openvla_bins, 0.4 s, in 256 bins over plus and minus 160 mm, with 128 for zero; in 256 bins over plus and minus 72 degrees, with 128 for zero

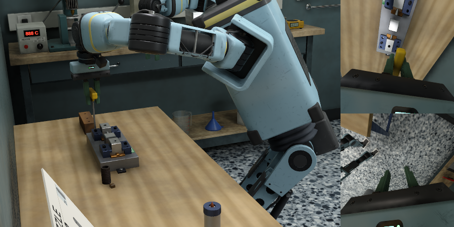R -74 -235 2024, 4 94 33, -79 -17 58, 39. L -238 -42 1496, 3 95 32, -93 14 -33, 18. Base. Camera 587, -4 -95 -32

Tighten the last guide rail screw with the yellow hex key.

128 128 128 128 128 128 90 128 133 130 129 156 137 31 128 128 128
